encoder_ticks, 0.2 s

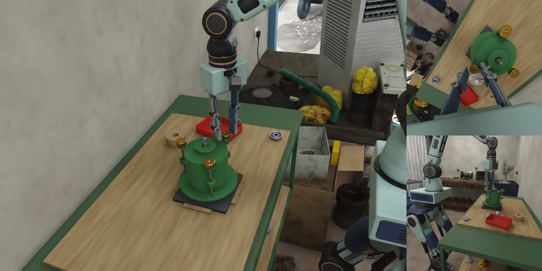R joints -10 14 -6 108 2 59 -140, 464 33 179, 0 0 -100, 60 80 0, 35. Torso joints 375. Base. Camera 203 735 683, 35 -75 -57, -92 -37 -7
1938,2204,1979,3273,2068,2716,454,35,375,0,0,2048

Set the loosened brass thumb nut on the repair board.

1874,2210,1905,3268,2089,2722,776,35,375,0,0,2048
